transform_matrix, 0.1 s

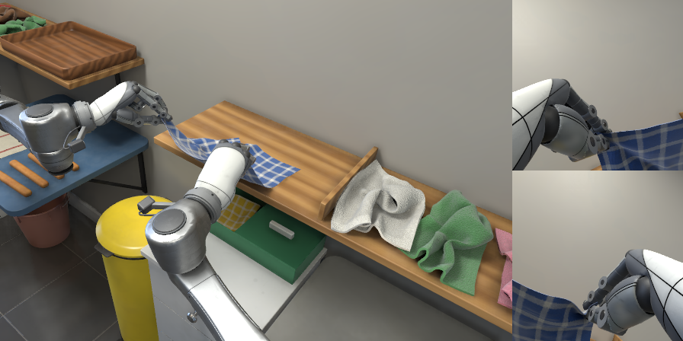R 624 -145 1186, 81 32 -50, 52 3 86, 0, tips 18 44 134, 27 52 135, 6 47 134, -12 47 60. L 614 75 1193, 77 -34 -54, -57 1 -82, 0, tips 17 -44 135, 28 -53 135, 8 -51 135, -11 -47 60. Base. Camera 162 -572 1637, 62 51 -60, 67 -74 7
right matrix: -0.284 0.515 0.809 0.624 0.948 0.025 0.317 -0.145 0.143 0.857 -0.495 1.186; gripper: 0.000; thumb: 0.018 0.044 0.134; index: 0.027 0.052 0.135; middle: 0.006 0.047 0.134; ring: -0.012 0.047 0.060
left matrix: -0.287 -0.571 0.769 0.614 -0.940 0.014 -0.341 0.075 0.183 -0.821 -0.541 1.193; gripper: 0.000; thumb: 0.017 -0.044 0.135; index: 0.028 -0.053 0.135; middle: 0.008 -0.051 0.135; ring: -0.011 -0.047 0.060
base: 0.000 0.000 0.000

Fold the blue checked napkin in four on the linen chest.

right matrix: -0.319 0.587 0.744 0.620 0.931 0.050 0.360 -0.137 0.174 0.808 -0.563 1.202; thumb: 0.019 0.063 0.126; index: 0.023 0.042 0.131; middle: 0.005 0.041 0.130
left matrix: -0.344 -0.632 0.695 0.608 -0.913 0.052 -0.405 0.084 0.220 -0.774 -0.594 1.207; thumb: 0.020 -0.067 0.125; index: 0.022 -0.040 0.130; middle: 0.005 -0.041 0.129
